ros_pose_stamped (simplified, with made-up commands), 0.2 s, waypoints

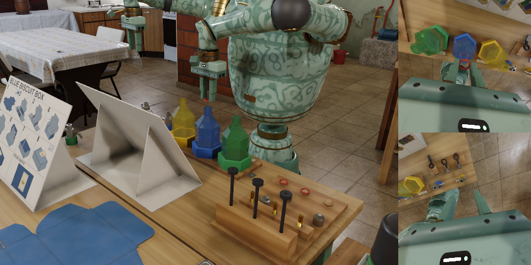R 397 -409 308, 0 0 -100, 1 -100 0, 43. L 385 31 217, 1 0 -100, 12 -99 0, 26. Base. Camera 1096 867 590, -57 -71 -42, -78 63 1
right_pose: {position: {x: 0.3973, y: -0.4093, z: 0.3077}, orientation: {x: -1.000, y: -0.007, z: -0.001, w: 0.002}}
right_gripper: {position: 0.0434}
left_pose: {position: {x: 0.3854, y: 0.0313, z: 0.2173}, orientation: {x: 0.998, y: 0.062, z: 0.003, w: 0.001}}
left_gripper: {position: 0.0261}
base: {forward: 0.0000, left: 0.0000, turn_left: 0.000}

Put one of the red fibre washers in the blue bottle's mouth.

right_pose: {position: {x: 0.3970, y: -0.4089, z: 0.3088}, orientation: {x: -1.000, y: -0.007, z: -0.001, w: 0.002}}
left_pose: {position: {x: 0.3867, y: 0.0328, z: 0.2093}, orientation: {x: 0.998, y: 0.062, z: 0.007, w: 0.002}}
left_gripper: {position: 0.0000}
base: {forward: 0.0003, left: -0.0002, turn_left: -0.001}
